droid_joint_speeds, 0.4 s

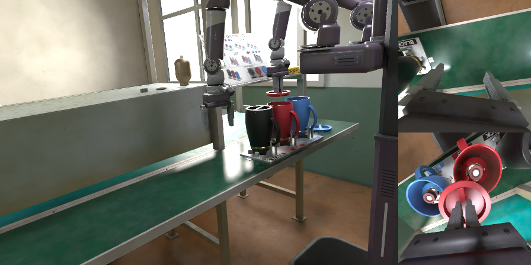R joints -20 49 -2 120 -1 14 38, 393 -68 1006, -1 -1 -100, 29 96 -1, 11. L joints 35 47 21 104 0 8 -55, 345 388 945, 0 0 -100, 34 94 0, 94. Torso joints 874. Base. Camera -418 1100 1197, 75 -61 -25, -64 -76 -9

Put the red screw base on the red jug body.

[-0.23, 0.13, -0.04, -0.25, 0.01, 0.15, -0.20, 1.00, 0.00, 0.00, 0.00, 0.00, -0.01, 0.00, 0.01, 0.01, 0.000, 0.000, 0.000, 0.000]
